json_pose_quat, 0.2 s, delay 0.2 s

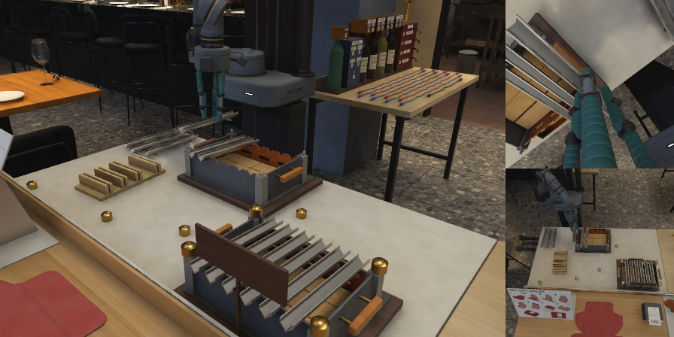R 373 157 162, 3 -1 -100, 3 -100 1, 36. Base. Camera 1200 1071 544, -67 -61 -41, -67 74 0
{"arm": {"position": [0.373, 0.157, 0.162], "rotation": [0.004, 1.000, 0.015, 0.014], "gripper": 0.036}, "base": [0.000, 0.000, 0.000]}

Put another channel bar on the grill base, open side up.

{"arm": {"position": [0.386, 0.253, 0.162], "rotation": [0.002, 1.000, 0.011, 0.025], "gripper": 0.026}}
